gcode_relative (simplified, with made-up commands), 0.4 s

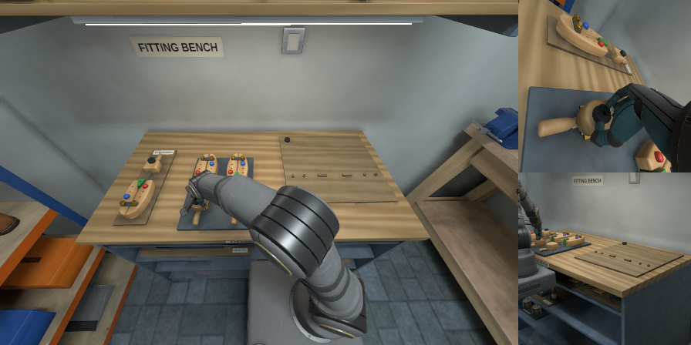R 367 383 55, -1 -1 -100, 73 69 -1, 14, tips 13 20 90, 15 57 91, 6 37 54. Base. Head 0 49. Camera 17 159 623, 65 0 -76, 0 -100 0

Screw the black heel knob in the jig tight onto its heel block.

G91 G1 X-0.3 Y-0.8 Z0.9 A0.5 B-0.1 C-38.8 S0.6
